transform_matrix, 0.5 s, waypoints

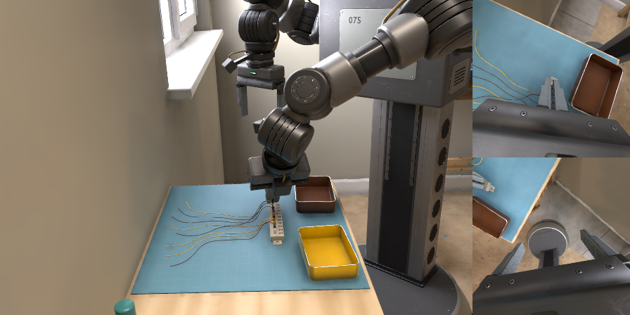R 432 -151 947, 0 0 -100, 0 -100 0, 110. L 582 2 836, -33 -44 -84, -80 60 0, 4. Camera 1201 529 1265, -65 -66 -38, -69 72 -6
right matrix: 1.000 -0.002 0.000 0.432 -0.002 -1.000 0.002 -0.151 0.000 -0.002 -1.000 0.947; gripper: 0.110
left matrix: -0.507 -0.797 -0.330 0.582 -0.665 0.604 -0.440 0.002 0.549 -0.004 -0.836 0.836; gripper: 0.004

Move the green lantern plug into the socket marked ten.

right matrix: 1.000 -0.002 -0.001 0.433 -0.002 -1.000 0.001 -0.151 -0.001 -0.001 -1.000 0.946
left matrix: -0.507 -0.797 -0.328 0.582 -0.667 0.604 -0.437 0.002 0.547 -0.003 -0.837 0.831
